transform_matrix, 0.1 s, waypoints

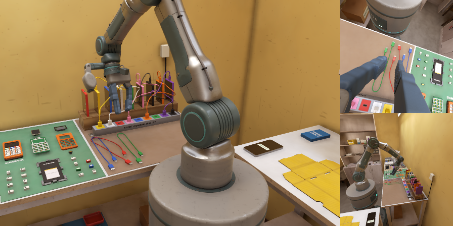R 358 260 158, -47 -15 -87, -38 92 4, 24. Base. Camera -764 212 622, 91 -11 -39, -11 -99 3
matrix: -0.795 -0.381 -0.473 0.358 -0.351 0.924 -0.154 0.260 0.495 0.044 -0.868 0.158; gripper: 0.024
base: 0.000 0.000 0.000

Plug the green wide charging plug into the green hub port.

matrix: -0.624 -0.376 -0.685 0.315 -0.281 0.926 -0.253 0.234 0.729 0.034 -0.684 0.108
base: 0.000 0.000 0.001
